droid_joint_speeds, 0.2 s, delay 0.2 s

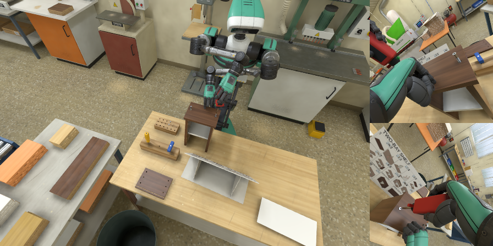R joints 113 5 -86 66 65 -96 48, 562 10 488, 3 -33 -94, 100 4 2, 37, tips 13 21 124, 24 70 125, 6 76 125, -11 62 121, -27 66 109. L joints 106 5 -103 94 -130 91 -74, 515 -75 335, 31 6 -95, -92 -24 -32, 0, tips 21 -44 80, 17 -51 125, 6 -44 75, -10 -40 66, -22 -39 60. Torso joints 355. Base. Camera 1312 44 1209, -58 -18 -80, -33 94 3

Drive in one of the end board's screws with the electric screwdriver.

[0.00, -0.01, 0.00, -0.01, 0.00, 0.00, 0.00, 0.78, 0.000, 0.000, 0.000, 0.000, 0.000, 0.000, 0.000, 0.000, 0.000, 0.000, 0.000, 0.000, 0.000, 0.000, 0.000, 0.00, 0.00, 0.00, 0.00, 0.00, 0.00, 0.00, 1.00, 0.000, 0.000, 0.000, 0.000, 0.000, 0.000, 0.000, 0.000, 0.000, 0.000, 0.000, 0.000, 0.000, 0.000, 0.000, 0.000, 0.000, 0.000, 0.00]
